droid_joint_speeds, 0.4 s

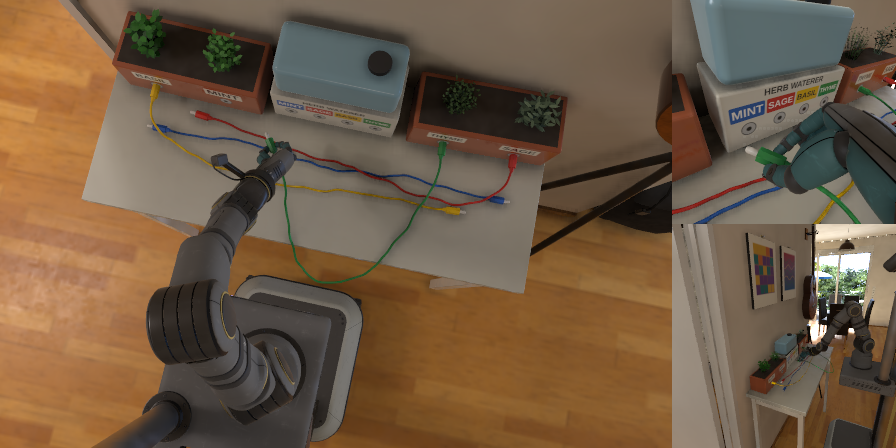R joints -41 18 -20 137 58 -29 29, 478 86 94, 50 35 -79, 57 -82 -1, 5, tips 13 27 104, 14 50 105, 6 38 52. Torso joints 580. Base. Camera 211 -80 1138, 14 1 -99, 21 -98 2

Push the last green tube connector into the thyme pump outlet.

[0.21, 0.18, -0.20, -0.18, 0.49, 0.03, -0.19, 1.00, 0.000, 0.000, 0.000, 0.000, 0.000, 0.000, 0.000, 0.000, 0.000, 0.000, 0.000, 0.000, 0.000]
